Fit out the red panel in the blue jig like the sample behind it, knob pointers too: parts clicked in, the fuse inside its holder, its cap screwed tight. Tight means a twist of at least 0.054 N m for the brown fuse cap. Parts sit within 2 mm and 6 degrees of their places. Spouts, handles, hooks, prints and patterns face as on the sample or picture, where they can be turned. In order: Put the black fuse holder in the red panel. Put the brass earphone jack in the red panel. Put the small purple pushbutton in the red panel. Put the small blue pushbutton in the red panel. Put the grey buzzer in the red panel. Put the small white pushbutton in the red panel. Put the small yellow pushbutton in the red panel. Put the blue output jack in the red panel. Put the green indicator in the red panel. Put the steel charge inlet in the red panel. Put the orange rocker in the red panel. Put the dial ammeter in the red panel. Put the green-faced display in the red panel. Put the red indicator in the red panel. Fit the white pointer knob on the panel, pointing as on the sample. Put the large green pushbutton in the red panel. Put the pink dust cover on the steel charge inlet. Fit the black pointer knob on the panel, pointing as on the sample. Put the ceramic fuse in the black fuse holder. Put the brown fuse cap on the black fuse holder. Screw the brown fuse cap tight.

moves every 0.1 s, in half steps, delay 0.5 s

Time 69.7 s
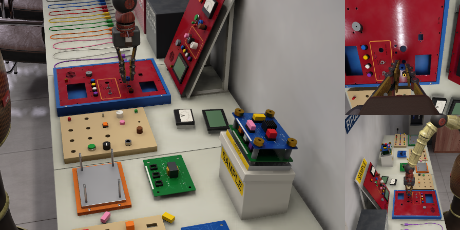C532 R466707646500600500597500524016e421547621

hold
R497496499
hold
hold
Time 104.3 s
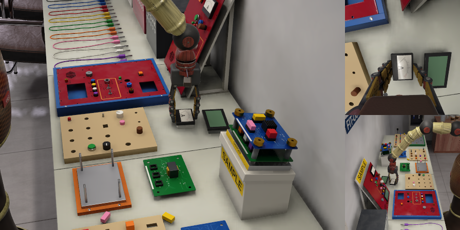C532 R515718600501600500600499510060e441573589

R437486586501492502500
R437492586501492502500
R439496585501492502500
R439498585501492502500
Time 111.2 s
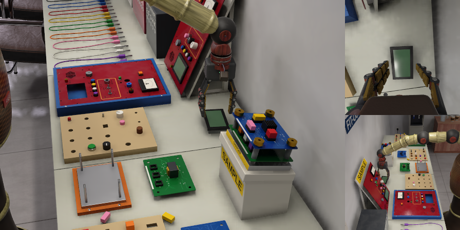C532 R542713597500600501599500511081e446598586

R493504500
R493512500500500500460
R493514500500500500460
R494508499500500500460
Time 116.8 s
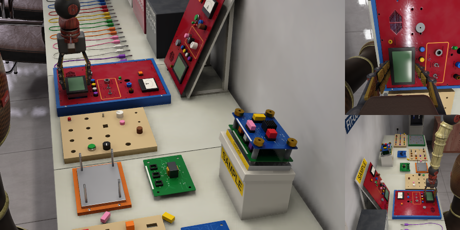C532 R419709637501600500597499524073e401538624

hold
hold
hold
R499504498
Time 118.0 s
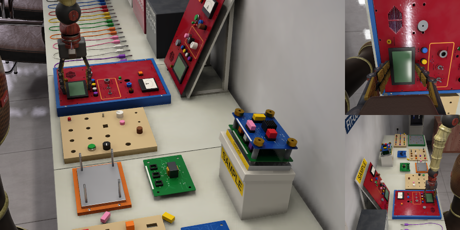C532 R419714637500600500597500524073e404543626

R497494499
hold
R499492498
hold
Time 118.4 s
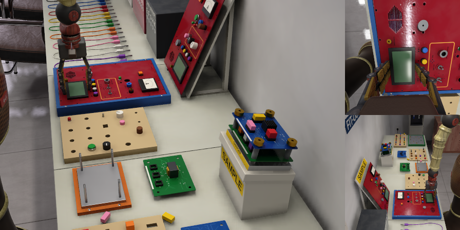C532 R419714637500600500597500524073e404543625

hold
R499494498500500500510
R497494499500500500505
hold
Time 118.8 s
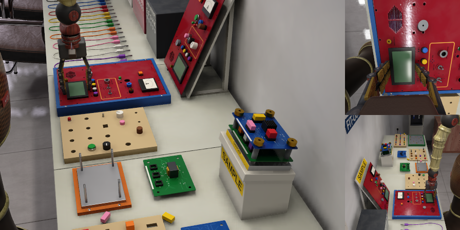C532 R419714637500600500597500524073e403543625

hold
hold
hold
R499488496
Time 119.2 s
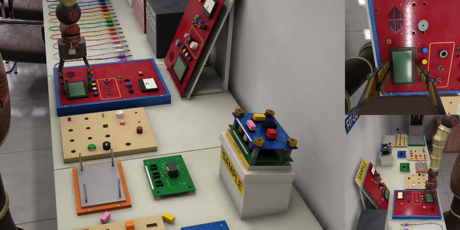C532 R419714637500600500597500524073e403543625

R499474491
R498466472500496500500
R497472439500492500500
R500482411500490500460
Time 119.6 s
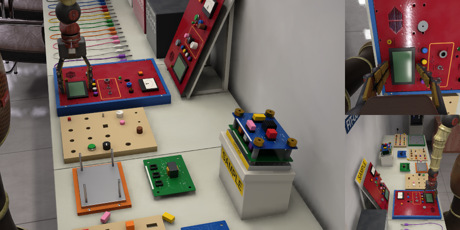C532 R419714637500600500597500524083e403542625

R500490396500490500460
R499496392500490500460
R499498395500488500460
R500500403500488500460
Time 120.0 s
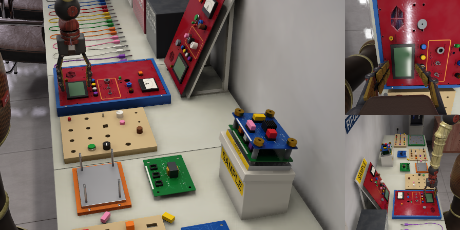C532 R419708631500600500596500527078e403537619

R501502415500490500500
R501508437498492501500
R501516463
R502516484
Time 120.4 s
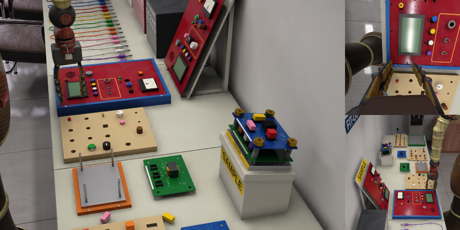C532 R420708608501600500594499535051e410535604

R499506496499500498500
hold
R499496498
hold
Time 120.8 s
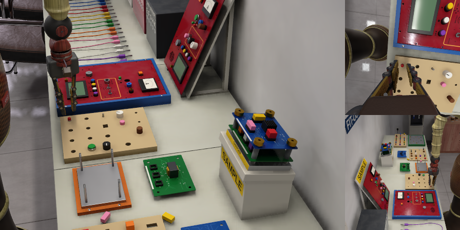C532 R420710594500600501592500540020e412537593

hold
R499516498
R498532497500500500480
R498528497
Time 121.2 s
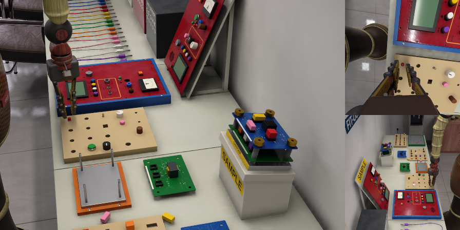C532 R420712594501600500592499540019e409539591

R499514498
hold
hold
hold
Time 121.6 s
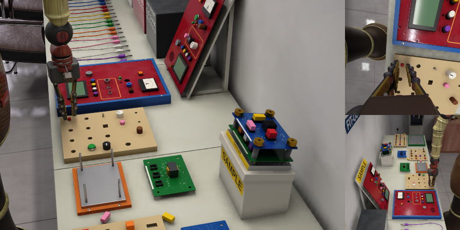C532 R420715594500600500592500540019e409541591

hold
hold
hold
R496482498
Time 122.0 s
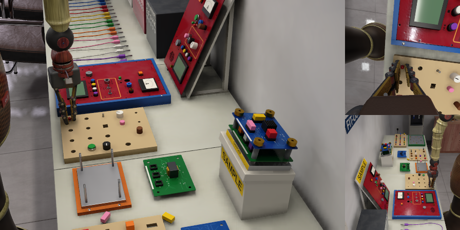C532 R420718593500600500592500540008e409545591

R498462501
R505440511
R514432524
R527452544
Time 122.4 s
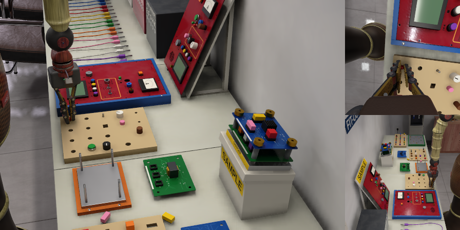C532 R420718593500600500592500540007e409545591

R540480562
R547494577
R551498583
R551498586
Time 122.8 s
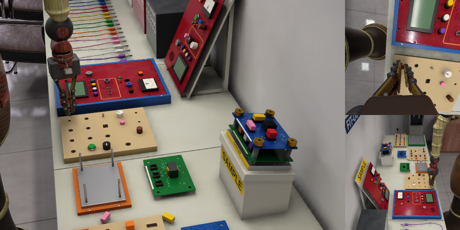C532 R422706596501600500592499540007e409534593

R551496586
R553494585
R555494586
R555496586
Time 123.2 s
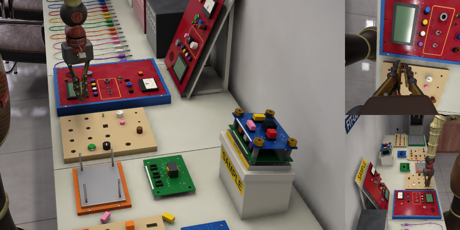C532 R431704610500600500592500540007e412532602

R555498586
R550502577
R542508566
R529514546
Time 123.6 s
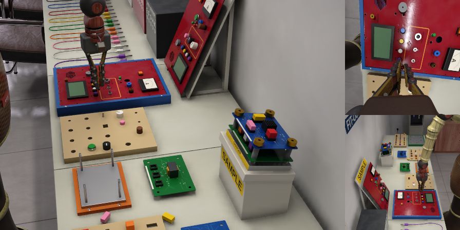C532 R444704632500600500592500540007e412536615

R513520520
R503516505
hold
hold
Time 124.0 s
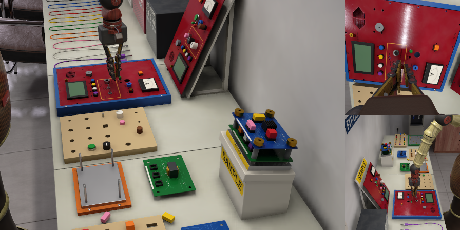C532 R456705650500600500592500540007e414543624

hold
R496498498
R497502499
R499506498
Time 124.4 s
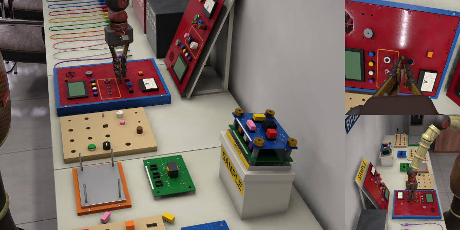C532 R458709653500600500592500540007e415547626

R499508498
R498508497
R496512498
R497514499
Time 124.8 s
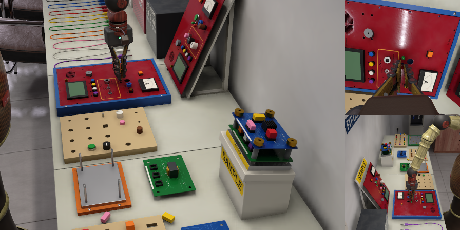C532 R458709653500600500592499540007e415547626

R499508498
R498500497
hold
hold
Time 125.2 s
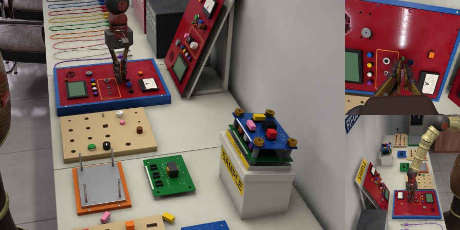C532 R458712653500600500592499540007e416550626

hold
hold
R499506498
R499516498
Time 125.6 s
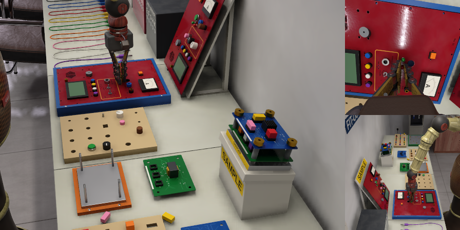C532 R458713653500600500592499540007e417551627

R498524497
R498532497
R498534497
R498532497
R496522498
R496508498
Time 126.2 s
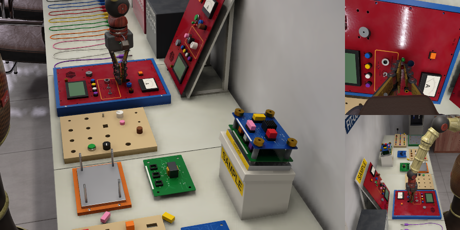C532 R458714653501600500592499540007e417552627

R496500498
R496494498
hold
hold
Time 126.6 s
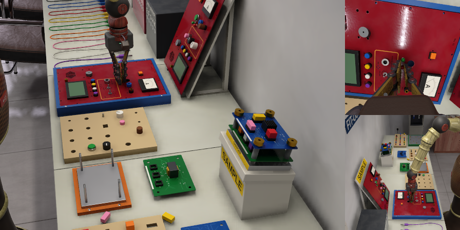C532 R458714653500600500592500540007e417553627

R498494497500500500510
R498494497500500500509
hold
hold
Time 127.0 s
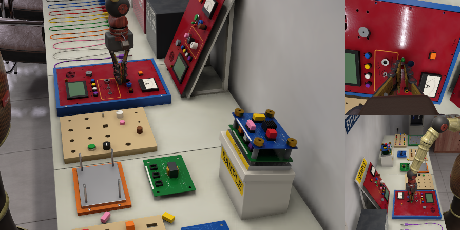C532 R458714653500600500592500540007e417552627

hold
hold
R497496499
hold
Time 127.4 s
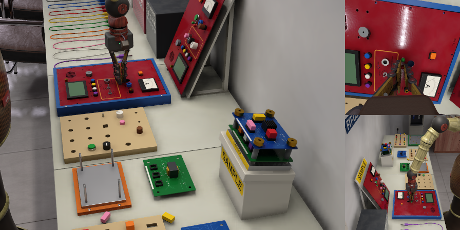C532 R458714653501600500592500540006e417551627

R499488498
R498474494
R499468474500498500500
R501472441
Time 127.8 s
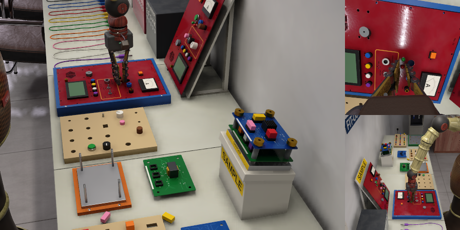C532 R458713653500600500592500540016e417551627

R503482416500496500515
R504488403502496499500
R504494398500496500500
R504496398500494500500
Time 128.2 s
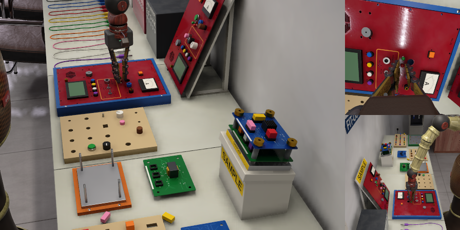C532 R458709651501600500591499541016e416547625

R504498398498494501500
R504500398498496501500
R504504406499496498500
R503508418499496498500
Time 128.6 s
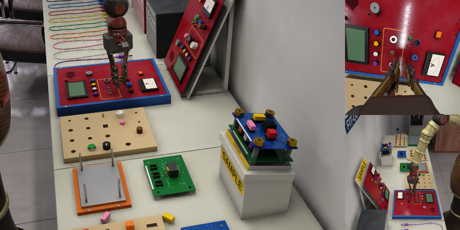C532 R459707631501600501590499543017e419543612

R501512441
R501516466498498501500
R499512484
R497504492
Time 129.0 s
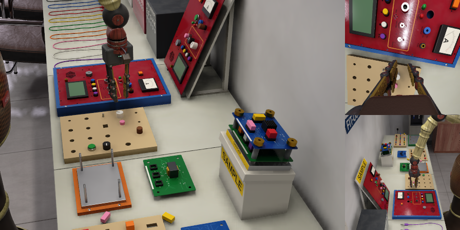C532 R461708609500600501588499547031e422542598

hold
hold
hold
R499512498
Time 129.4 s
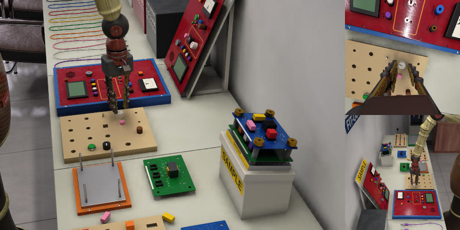C532 R461711601500600501588500548031e425544593

R500526500499500498469
R497526499
R499514498502500499500
hold
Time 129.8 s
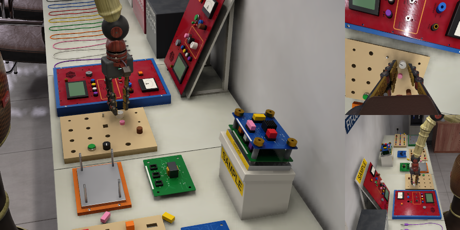C532 R461712600500600500588500548031e425544592

Re518504505
R497496499
hold
hold
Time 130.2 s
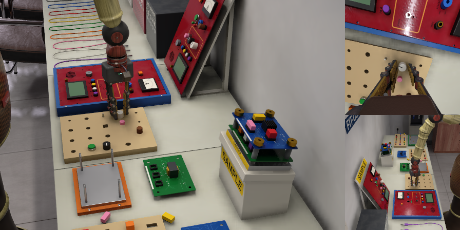C532 R462717600501600500588500548029e427549593

hold
R497478499500502500500
R497460499500506500500
R496452505500516500500
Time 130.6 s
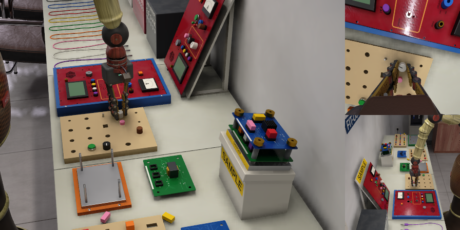C532 R461717600501600500588499548022e428549593

R492454510500528500500
R493464512500534500500
R496478512500536500500
R493490512501536502500
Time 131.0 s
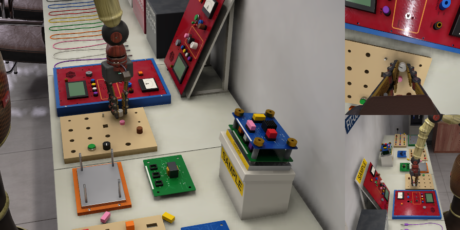C532 R462714601501600500588499547021e427548593

R492494513500536500500
R492494513500536500500
R492496513500536500500
R493496512502536499500
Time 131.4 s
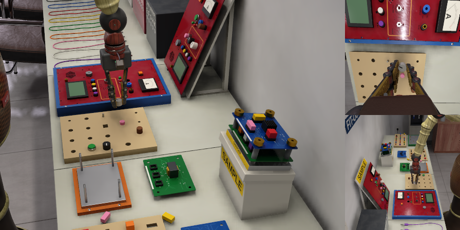C532 R460706603501600500596499527021e423540594

R493496512502536499500
R492496513501536502500
R492498513501536502500
R495498513500538500500
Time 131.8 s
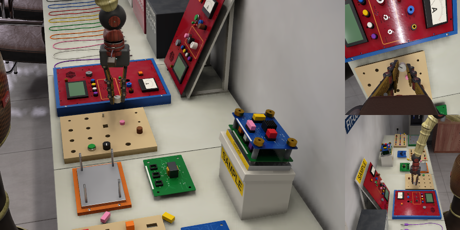C532 R459706607501600500600499496021e422539597

R493496512500538500500
R492496513500536500500
R492496513500536500500
R492496513500536500500
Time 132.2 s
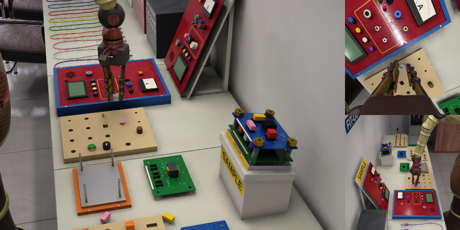C532 R458705609500600500596500472021e421539598

R493496512502536499500
R493498512502536499500
R492498513500536500500
R492496513500536500500
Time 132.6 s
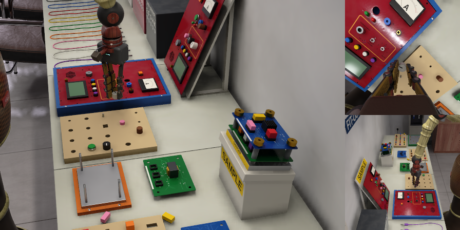C532 R457706613501600500585500447021e420539601

R492496513500538500500
R492496513500538500500
R493498512500536500500
R493498512500536500500
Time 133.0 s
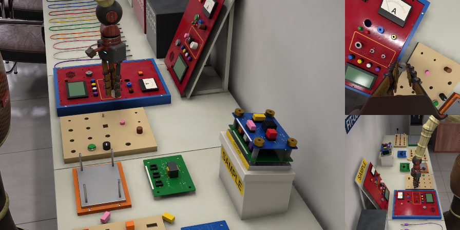C532 R456706616501600500566500425021e419539603

R492496513501536502500
R492496513502536499500
R493496512502536499500
R492496513500536500500
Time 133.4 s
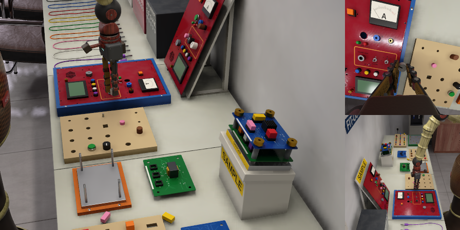C532 R455706619501600500540499408021e418539606

R493496512500538500500
R493496512500538500500
R493496512500536500500
R493496512500536500500
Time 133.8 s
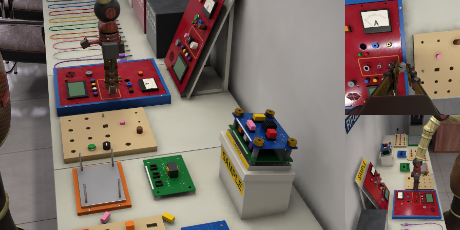C532 R453706622501600500516500401021e418539607

R492498513502536499500
R493496514502536499500
R493496512500536500500
R493496512500538500500
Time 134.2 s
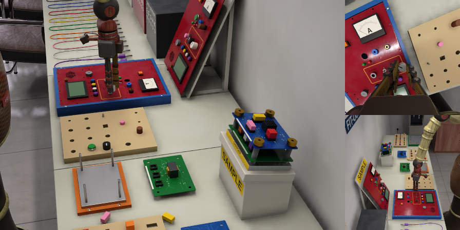C532 R452705626501600500484500401021e416539610

R493498512500536500500
R493500512500532500500
R494502509500528500500
R494504506502520499500
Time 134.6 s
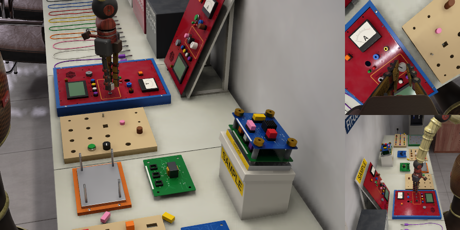C532 R451705629501600500458500409021e415539612

R497506502502512499500
hold
R496498498500502500500
hold
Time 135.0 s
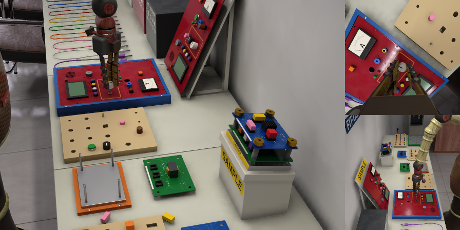C532 R450706632500600499436500423021e415540614

hold
R497502499500498500500
R497510499500496500500
R499512498
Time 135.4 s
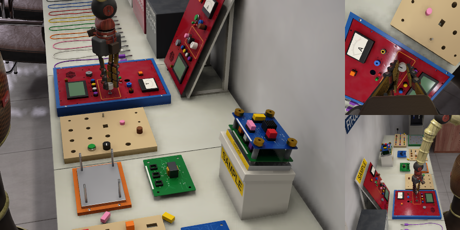C532 R450707632501600500432500427021e415541615

R499510498
R499510498
R496512498
hold
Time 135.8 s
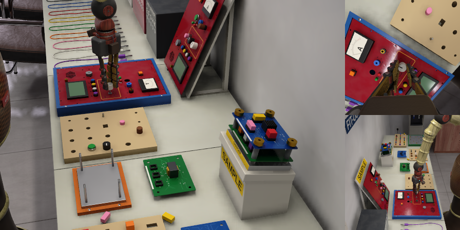C532 R449709632501600500433500426021e416542615

R499500498
hold
hold
hold
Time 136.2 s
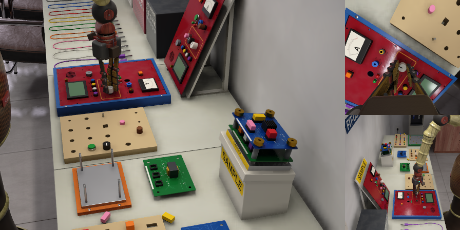C532 R450712632500600500433500426021e417545616

hold
R499506498
R499514498
R498524497
R496532498
R499532498
